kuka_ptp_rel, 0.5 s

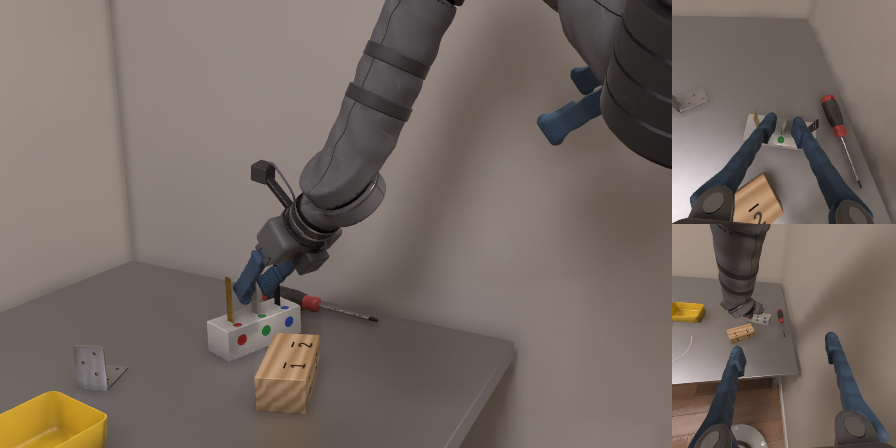R joints 151 -8 -118 123 40 -34 -56, 376 248 356, 48 70 -53, 88 -39 28, 124. L joints 119 15 147 113 7 -39 43, 475 630 86, 45 54 -71, 77 -63 0, 24. Camera -380 412 431, 95 12 -28, 12 -99 0

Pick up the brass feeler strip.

L: PTP_REL {A1 0.10, A2 -3.00, A3 -1.03, A4 3.87, A5 -0.08, A6 -2.61, A7 3.85}
